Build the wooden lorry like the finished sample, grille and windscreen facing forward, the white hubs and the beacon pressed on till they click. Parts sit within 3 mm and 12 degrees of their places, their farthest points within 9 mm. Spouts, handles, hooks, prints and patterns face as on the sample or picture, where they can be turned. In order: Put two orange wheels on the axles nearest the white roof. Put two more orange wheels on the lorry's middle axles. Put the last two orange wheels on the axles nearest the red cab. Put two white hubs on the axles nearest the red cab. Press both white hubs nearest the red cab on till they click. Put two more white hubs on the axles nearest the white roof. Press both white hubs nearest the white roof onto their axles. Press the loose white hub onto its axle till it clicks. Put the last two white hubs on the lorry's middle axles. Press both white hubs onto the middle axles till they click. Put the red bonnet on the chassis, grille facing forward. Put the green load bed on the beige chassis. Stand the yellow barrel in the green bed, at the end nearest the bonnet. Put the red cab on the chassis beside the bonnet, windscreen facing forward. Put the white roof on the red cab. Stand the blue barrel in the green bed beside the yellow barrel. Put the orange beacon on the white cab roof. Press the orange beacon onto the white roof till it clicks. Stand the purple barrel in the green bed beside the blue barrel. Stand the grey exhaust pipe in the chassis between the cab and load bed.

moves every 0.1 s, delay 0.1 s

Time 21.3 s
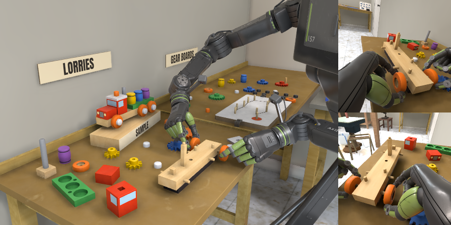C519 R513601470543579457444486419026t515519624i515574625m506545563r490543556l478541551e544541569 L537601454426559533555524580025t515481624i515426625m506455563r490457556l478458551e621572392

hold
hold
R501499500
hold
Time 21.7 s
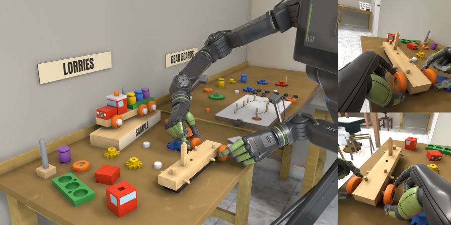C519 R513601470543579457444486419026t515519624i515574625m506545563r490543556l478541551e544541569 L537601454426559533555524580025t515481624i515426625m506455563r490457556l478458551e621572393

R503499499 L499499501
R506499497 L496499503
R507499496 L495499505
R506499496 L496499504
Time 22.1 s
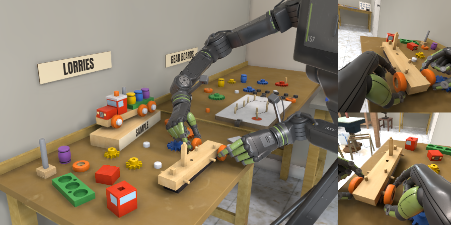C519 R514601469543579456444486419026t514519624i515574625m506545563r490543556l478541551e544541569 L536601455426559533555524580025t515481624i515426625m506455563r490457556l478458551e620572394

R504499498 L498499502
hold
hold
Rt502510499i501491499 Lt500491499i501509499
